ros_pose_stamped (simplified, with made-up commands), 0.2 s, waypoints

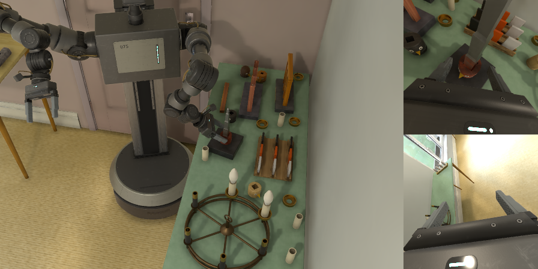R 515 -372 422, 81 -4 -58, -33 -86 -40, 110. L 401 332 92, 7 76 -64, 100 -9 0, 81. Base. Camera 1646 -3 1467, -67 13 -73, 17 98 1
right_pose: {position: {x: 0.5154, y: -0.3720, z: 0.4218}, orientation: {x: -0.853, y: 0.247, z: -0.447, w: 0.104}}
right_gripper: {position: 0.1100}
left_pose: {position: {x: 0.4011, y: 0.3317, z: 0.0925}, orientation: {x: -0.669, y: -0.611, z: -0.313, w: 0.285}}
left_gripper: {position: 0.0811}
base: {forward: 0.0000, left: 0.0000, turn_left: 0.000}

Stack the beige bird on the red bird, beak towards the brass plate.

right_pose: {position: {x: 0.5146, y: -0.3735, z: 0.4216}, orientation: {x: -0.853, y: 0.248, z: -0.447, w: 0.104}}
left_pose: {position: {x: 0.4012, y: 0.3032, z: 0.1334}, orientation: {x: -0.685, y: -0.594, z: -0.320, w: 0.276}}
